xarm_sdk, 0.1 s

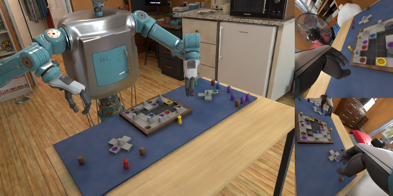R 511 -310 948, 0 0 -100, 79 61 0, 21, tips 15 29 124, 24 64 125, 6 65 125. L 587 147 870, 1 -1 -100, -73 68 -2, 21, tips 15 -29 124, 24 -65 125, 6 -65 125. Base. Camera 1234 -482 1341, -74 47 -48, 58 81 -11
right.set_servo_cartesian([511.3, -310.4, 947.9, -179.9, -0.3, 128.0])
right.set_gripper_position(184)
right.move_thumb(15.0, 28.9, 124.4)
right.move_index(23.8, 64.4, 125.3)
right.move_middle(6.0, 64.9, 124.9)
left.set_servo_cartesian([587.0, 147.1, 869.9, -179.1, 0.0, -132.8])
left.set_gripper_position(183)
left.move_thumb(15.0, -29.2, 124.0)
left.move_index(23.9, -64.8, 125.4)
left.move_middle(6.5, -64.9, 125.3)
base.move(0.0, 0.0, 0.0)

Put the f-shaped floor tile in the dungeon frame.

right.set_servo_cartesian([511.2, -310.2, 947.9, -179.9, -0.3, 127.9])
right.set_gripper_position(187)
right.move_thumb(15.1, 28.6, 124.5)
right.move_middle(6.0, 64.9, 124.8)
left.set_servo_cartesian([580.7, 205.7, 869.8, -179.4, -0.4, -146.4])
left.set_gripper_position(187)
left.move_thumb(15.0, -29.4, 124.0)
left.move_index(23.9, -64.9, 125.4)
left.move_middle(6.5, -65.1, 125.2)
